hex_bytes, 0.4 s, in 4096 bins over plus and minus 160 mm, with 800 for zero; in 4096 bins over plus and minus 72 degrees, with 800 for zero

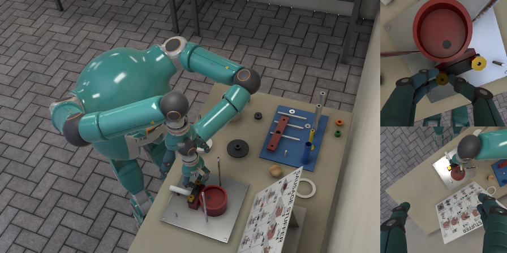R -114 1012 711, 0 100 0, 79 0 61, 126, tips 0 -75 146, 12 74 147, -12 74 147. L -106 1384 868, 7 100 0, -78 6 -62, 15, tips 0 16 145, 12 -16 146, -12 -16 147. Base. Camera 1463, -7 77 63, 100 10 0

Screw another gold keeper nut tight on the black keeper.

8008008008008008000008008008008008008008008008007E97FD800801800DAEFEA800800800800800800800800800800800800
